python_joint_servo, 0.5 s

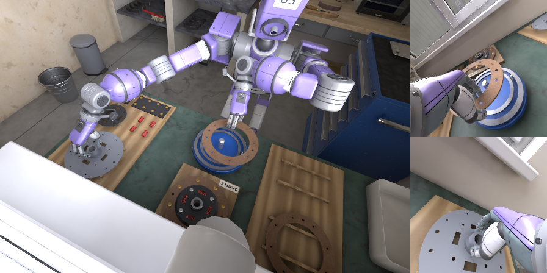R joints 109 36 -34 35 42 -65 3, 726 -463 49, 0 0 -100, 96 -27 0, 29, tips 15 24 124, 24 68 125, 5 69 125, -10 42 56. L joints 145 15 -96 132 74 -102 128, 401 -13 107, 3 1 -100, -97 -22 -3, 29, tips 15 -25 124, 24 -70 126, 7 -68 125, -10 -43 56. Torso joints 287. Base. Camera 960 51 730, -57 -17 -80, -39 92 7
right.servo_j([1.897, 0.629, -0.591, 0.606, 0.730, -1.140, 0.047])
right.gripper.move(0.029)
right.move_thumb(0.015, 0.024, 0.124)
right.move_index(0.024, 0.068, 0.125)
right.move_middle(0.005, 0.069, 0.125)
right.move_ring(-0.010, 0.042, 0.056)
left.servo_j([2.531, 0.257, -1.672, 2.304, 1.287, -1.773, 2.233])
left.gripper.move(0.029)
left.move_thumb(0.015, -0.025, 0.124)
left.move_index(0.024, -0.070, 0.126)
left.move_middle(0.007, -0.068, 0.125)
left.move_ring(-0.010, -0.043, 0.056)
torso.move(0.287)
base.move(0.000, 0.000, 0.000)

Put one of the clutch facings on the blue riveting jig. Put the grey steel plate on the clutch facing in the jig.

right.gripper.move(0.014)
right.move_thumb(0.016, 0.043, 0.119)
right.move_index(0.023, 0.058, 0.122)
right.move_middle(0.006, 0.060, 0.122)
right.move_ring(-0.010, 0.043, 0.056)
left.servo_j([2.492, 0.066, -1.745, 2.181, 1.279, -1.787, 2.409])
left.gripper.move(0.013)
left.move_thumb(0.017, -0.044, 0.119)
left.move_index(0.022, -0.058, 0.122)
left.move_middle(0.006, -0.057, 0.121)
